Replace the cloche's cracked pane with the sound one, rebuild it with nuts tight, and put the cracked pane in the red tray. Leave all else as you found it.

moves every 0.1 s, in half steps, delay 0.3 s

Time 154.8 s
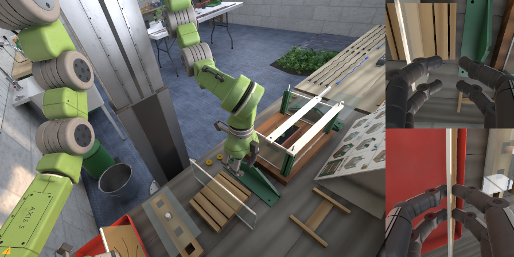C543 R423638275532591525572460557002t518492647i518510647m482509646r482491646e404567335 L510620334501600500576499565020t518518647i518483647m482483646r482517646e488562408

R489518494496502505500t500495499i500504500m500505500r500497500 L473506492
R488520493496502505500t500492500i500507500m500507500r500491500
R489522494496500505500t500497500i500503500r500494500
R489522494496500505500t500492500i500508500m500508500r500488499 L500498503
R491524496496500505500t500496500i500503500m500504500r500495500
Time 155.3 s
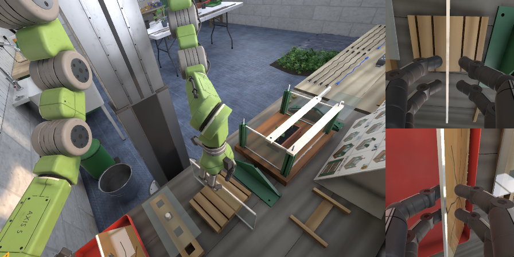C543 R420642272529593522573463557013t518486646i518515646m482515646r482486646e404566333 L496624329501600500575499566020t518518647i518483647m482483646r482517646e486562406

R492524497495500504500t500491500i500508500m500507500r500494500
R494524498495500504500t500494500i500504500m500503500r500499501
R497524500496500505500t500492499i500506500m500506500r500496500
R499522502r500497500
R500522503498500503500t500495499i500505500m500505500r500495500
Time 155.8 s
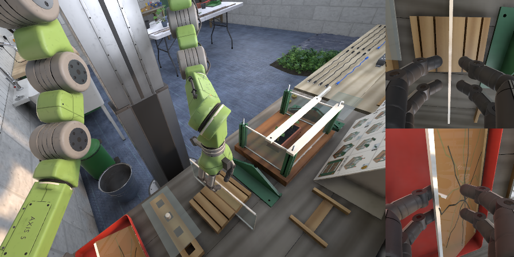C543 R418649270526594520574467559033t518474647i518523647m482524646r482476646e403567332 L496624329500600500575500566020t518518647i518483647m482483646r482517646e486562406

R500520503498500503500t500498500i500505500m500505500r500494500
R502514504496500502500t500499501i500505500m500504500r500494500
R502508504496500502500r500495500
R497504500r500499500
R492500497t500502500r500501500
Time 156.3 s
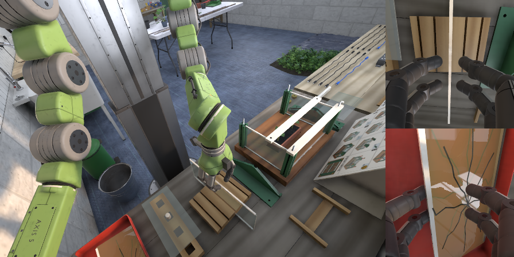C543 R417656270524595518575470559048t518466646i518530647m482530646r482468647e404567331 L496624329500600500575500566020t518518647i518483647m482483646r482517646e486562406

R488498493t500504499i500494499m500495499r500506499
R488498493t500509498i500487497m500488498r500513498
R489496491t500511498i500484497m500485497r500516497
R489498494t500498501i500505501m500505501r500497501
hold
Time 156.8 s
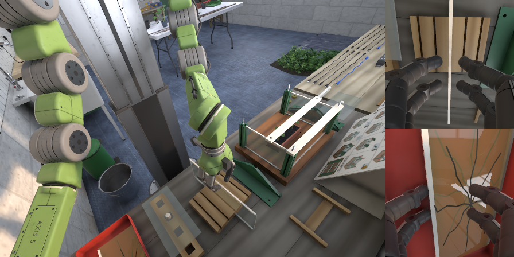C543 R415657269523596517575471560046t518468646i518530646m482530646r482468646e403567329 L496624329500600500575500566020t518518647i518483647m482483646r482517646e486562406

Rt500493501
hold
Ri500502500
hold
hold
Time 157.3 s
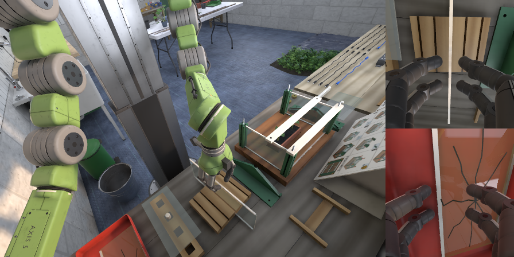C543 R414657267523596517575471560047t518468647i518531647m482531646r482469647e403566328 L496624329500600500575500566020t518518647i518483647m482483646r482517646e486562406

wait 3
R500488503e500516507 L500510503e501516498
R500476503 L500522503500498500500i500501500e501520498
R500462503e500510507 L501530506t500495499i500507498m500506498r500494498e501514498
R500448500e501496508 L500530503t500498500i500501500m500501500r500499500
R500448503e501494508 L500530503t500495498i500507497m500508498r500493498e500506500
R500450503 L500520503t500499500i500501501m500500501r500500501
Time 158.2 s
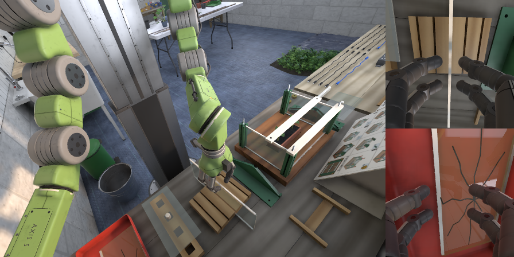C543 R414654267523596517575472560049t518467647i518532647m482532646r482468647e403569331 L496627329500600500575500567019t518518647i518483647m482483646r482517646e486565406

R500464503 L500510503t500496501i500503501m500503501r500497501
R500476503 Lt500498501m500502501r500498501
R500488503 Lt500496500i500504500m500504500r500496500
Lt500495500i500505500m500505500r500495500
R500498503 L500500503t500495500i500505500m500505500r500496500
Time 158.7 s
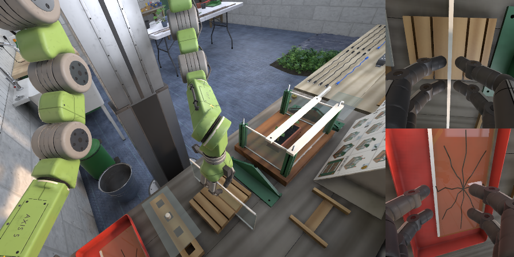C543 R414643267523596517575472560049t518467647i518532647m482532646r482468647e403568333 L496633329500600500575500567009t518513647i518488647m482487646r482513646e486566406

Lt500495500i500505500m500505500r500496500
Lt500495498i500508497m500507497r500493497
L500500503t500485492i500522487m500522488r500478488
Lt500476485i500534476m500534477r500467478
Lt500474483i500537473m500536474r500464475
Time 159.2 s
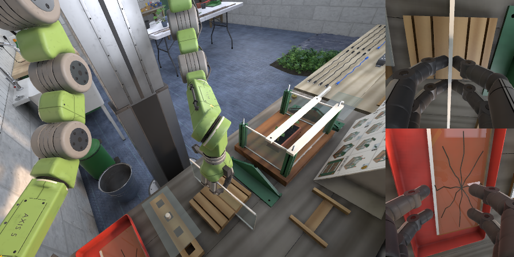C543 R414642267523596517575471560049t518467647i518532647m482532646r482468647e403567333 L496633329500600500575500567000t518508647i518492647m482492647r482509647e486566406

R500496503 L500496503i500536475m500535475
R500488503 L500490503
R500478503 L500480503i500536474r500466476
R500474503 L500472503
R500476503 L500470503
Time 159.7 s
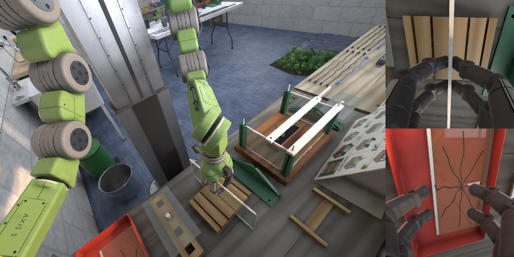C543 R414641267523596517575471560049t518467647i518532647m482532646r482468647e403567333 L496633330500600500575500567000t518507646i518493646m482493646r482507645e486566406

R500484503 L500468503
L500466503
L502462501
L499458502
L500442503
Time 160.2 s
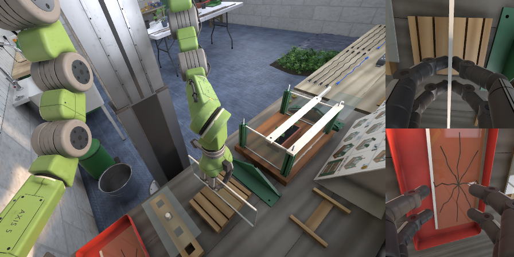C543 R414637267523596517575472560049t518467647i518532647m482532646r482468647e403567334 L496625330500600500575500567000t518507646i518493646m482493646r482507645e486564406

L500422503
L502404501
L500398503
L500398503
L500404503502500501500
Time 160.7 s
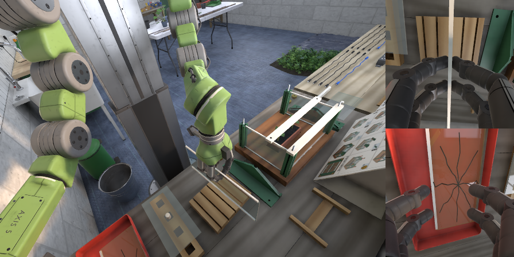C543 R414637267523596517575471560049t518467647i518532647m482532646r482468647e403567333 L496608329500600500575500567000t518506646i518493646m482493646r482507645e486558406

L500416503
L500432503
L500454503
L500470503
L500486503
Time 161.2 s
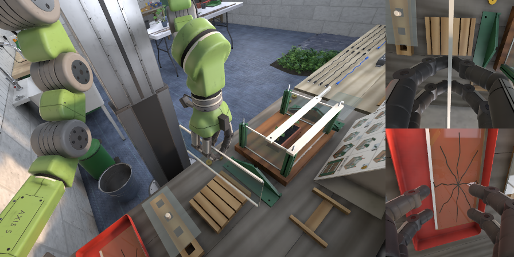C543 R414637267523596517575471560049t518467647i518532647m482532646r482468647e403567333 L496586329500600500575500567000t518506646i518493646m482493646r482507645e487546403

hold
hold
hold
hold
hold
L502498504
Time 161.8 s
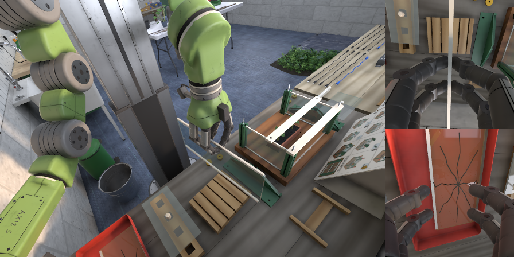C543 R414637267523596517575471560049t518467647i518532647m482532646r482468647e403567333 L496582329500600500575500567000t518506646i518493646m482493646r482507645e487543402

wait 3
B499502500
B498509500
R501496506 B496519500
B493529501
B491539501
B489548501
B487555501
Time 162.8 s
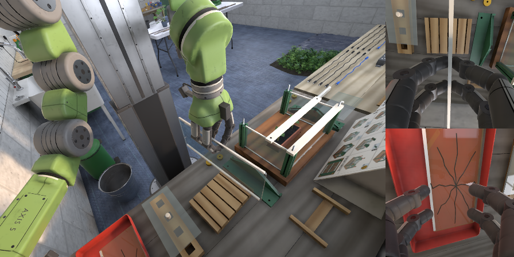C543 R416637271523596518575471559049t518467647i518532647m482532646r482468647e407567340 L499583332500600501575499567000t518506646i518493646m482493646r482507645e491543408

B486560502
B485565502
B485568502
B484569502
B484569502
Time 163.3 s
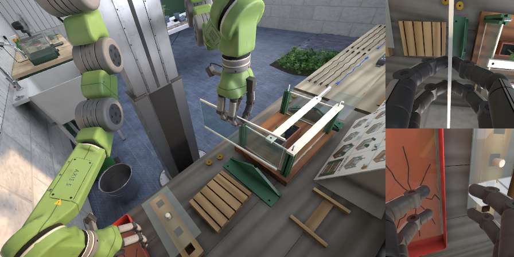C543 R436637293523596517575471560049t518467647i518532647m482532646r482468647e427567362 L518582356500600500574500567000t518506646i518493646m482493646r482507645e510543431

B484568501
B485564501
B486559502
B488553502
B490545501
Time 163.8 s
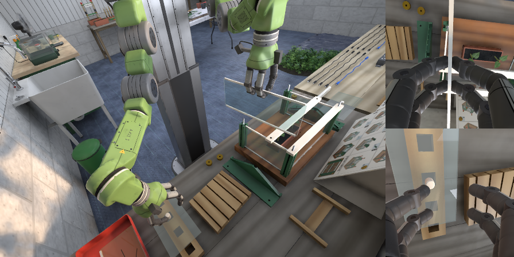C543 R460636321523596517574472560049t518467647i518532647m482532646r482468647e450567390 L542582384500600500574500567000t518506646i518493646m482493646r482507645e533543459

R497502498 B492536501
B494526501
B496517500
Lr500466477
hold
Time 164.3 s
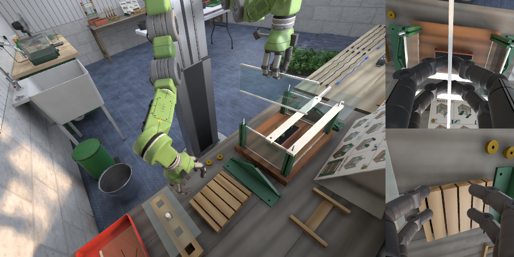C543 R476636341522596517574472561049t518467647i518532647m482532646r482468647e464567407 L558582404499600500573500568000t518506646i518493646m482493646r482507645e547543477

hold
hold
hold
hold
hold
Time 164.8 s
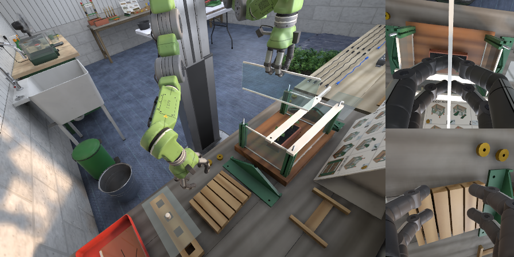C543 R477637342523596518574471561049t518467647i518532647m482532646r482468647e465567408 L559582405500600500573500568000t518506646i518493646m482493646r482507645e548543478

hold
hold
hold
hold
L499498504500496500500
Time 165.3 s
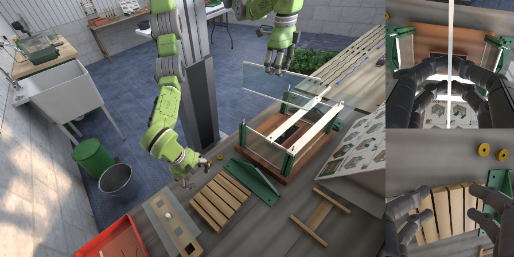C543 R478637343523596517574471561049t518467647i518532647m482532646r482468647e465567408 L559582406500600500573500568000t518506646i518493646m482493646r482507645e548543479

L501498506500490500500
L501498506500478500500
L499498507500468500500e500504500
L498498506500460500500
L498500506500456500500
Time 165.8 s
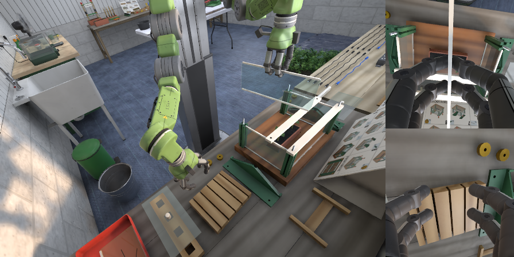C543 R477637342523596518574471561049t518467647i518532647m482532646r482468647e465567408 L559583406500600501570500571000t518506646i518493646m482493646r482507645e548542479

Re500496497 L498498506498452499500e500504503
L497500508500452500500
L497500508500452500500
L498500509500452500500
L498500509499452502500
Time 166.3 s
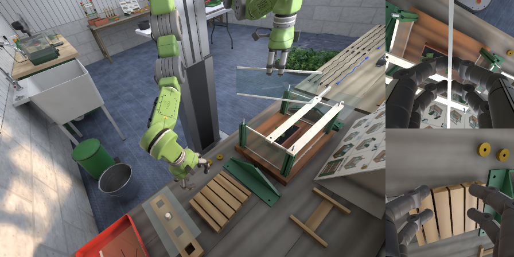C543 R477637342523596517574471561049t518467647i518532647m482532646r482468647e465567408 L558583407500600500538500593000t518506646i518493646m482493646r482507645e548543480

L498500509500452500500
L498500506500452500500
L498498506500452500500
L497498508500452500500
L497500508500452500500
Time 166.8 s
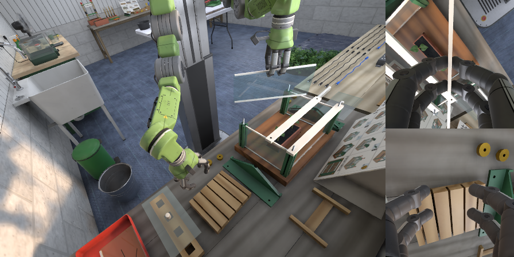C543 R477637343523596518574471561049t518467647i518532647m482532646r482468647e465567408 L558583408500600501495499600000t518506646i518493646m482493646r482507645e547541481

L498500509500454500500
L499498507498458499500
L498498506498466499500
L499500504500472500500
L499500504500482500500
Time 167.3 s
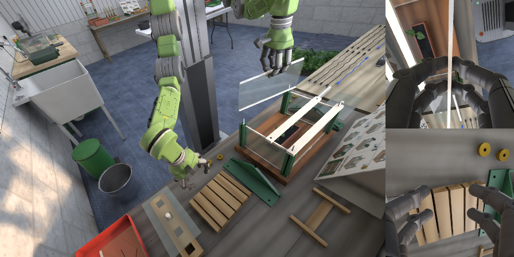C543 R477637342523596518574471561049t518467647i518532647m482532646r482468647e465567408 L557584409500600501454499589000t518506646i518493646m482493646r482507645e547542483

L499498504500490500500
L499498504500494500500
hold
hold
Li500537473r500467478
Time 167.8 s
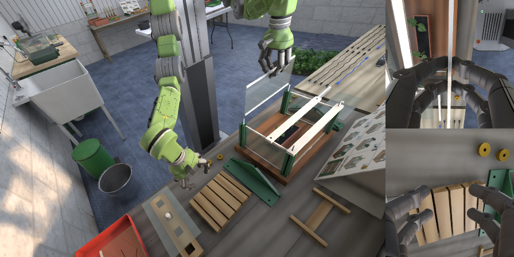C543 R477637342523596518574471561049t518467647i518532647m482532646r482468647e465567408 L557584409500600500438500579000t518506646i518493646m482493646r482507645e547542483

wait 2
L503498505497502500500
L505502507496504499500
L505510507
L502516504
L500524503
L499528502
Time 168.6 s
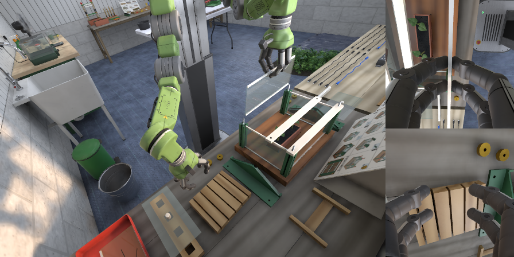C543 R477637342523596518574471561049t518467647i518532647m482532646r482468647e465567408 L557585410501600499439501579000t518507646i518493646m482493646r482507645e547544484

L500530503
L500528503
L499524504
L499518504
L500512503
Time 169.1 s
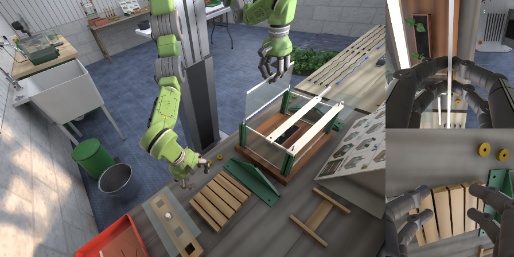C543 R477637342523596518574471561049t518467647i518532647m482532646r482468647e465567408 L558592410501600499439501579000t518507646i518493646m482493646r482507645e547548485

L500508503
hold
hold
L500498503
hold
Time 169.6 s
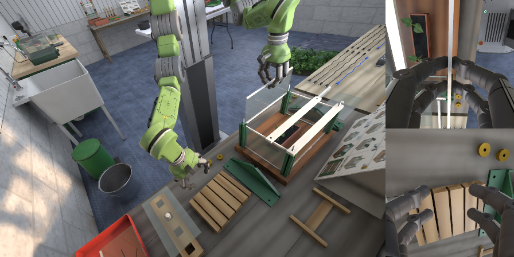C543 R477637342523596517574471561049t518467647i518532647m482532646r482468647e465567408 L557596410501600499439501579000t518507646i518493646m482493646r482507645e547550485

hold
L502510504
L500522503
L500536503
L500544503
L499550504
L499550504
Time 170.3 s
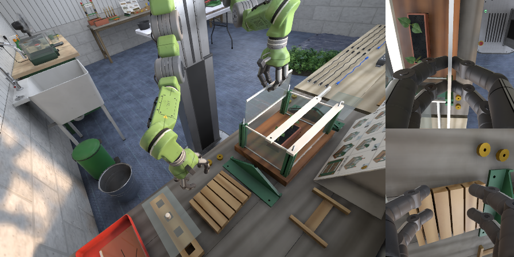C543 R477637342523596517574471561049t518467647i518532647m482532646r482468647e465567408 L558601409501600499439501579000t518506646i518493646m482493646r482507645e547552486

L500550503
L500550503
L500550503
L500550503
L500544503
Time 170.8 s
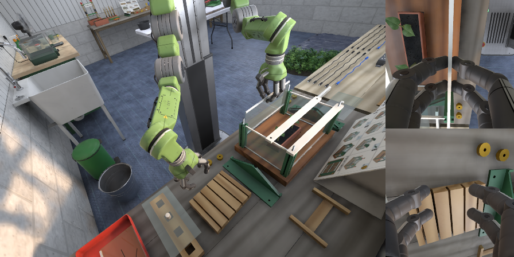C543 R477637342523596517574471561049t518467647i518532647m482532646r482468647e465567408 L557615410500600499439501579000t518507646i518493646m482493646r482507645e547557487

L500534503
L499522504
L500514503t500481489i500529481m500528483r500474485
Lt500493497i500511495m500510495r500491496
Lt500501500i500499500m500499500r500501500
